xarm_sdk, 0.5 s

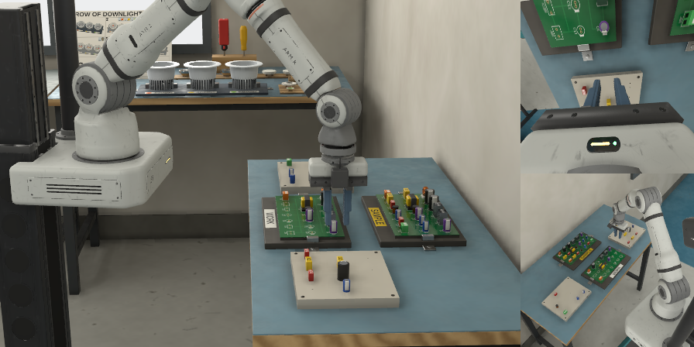R 601 -238 86, 1 0 -100, 99 15 0, 24. Base. Camera 670 -1866 680, -13 95 -29, 99 13 -1
arm.set_servo_cartesian([600.6, -237.6, 85.8, 179.7, 0.2, 98.9])
arm.set_gripper_position(188)
base.move(0.0, 0.0, 0.0)

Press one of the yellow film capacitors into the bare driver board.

arm.set_servo_cartesian([611.1, -324.6, 76.4, 179.8, 0.1, 98.9])
base.move(-0.1, 0.0, 0.0)
